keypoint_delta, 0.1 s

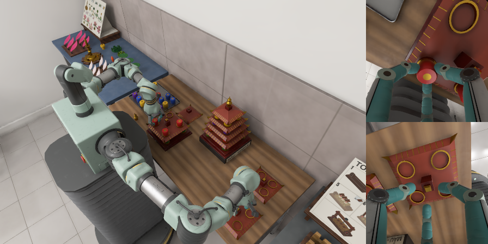R 183 1031 440, -1 100 0, -99 -1 12, 46, tips 0 -31 146, 27 15 146, -26 15 146. L -226 1014 957, -1 100 0, 98 0 19, 29, tips 0 23 146, 20 -12 146, -20 -11 146. Base. Camera 1118, -4 73 68, 100 6 0

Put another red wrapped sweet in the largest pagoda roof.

R500500500505500500496500501t500500500i500500500m500499500 L500501500485500496514501502t500485494i483511491m517511491 B500500500
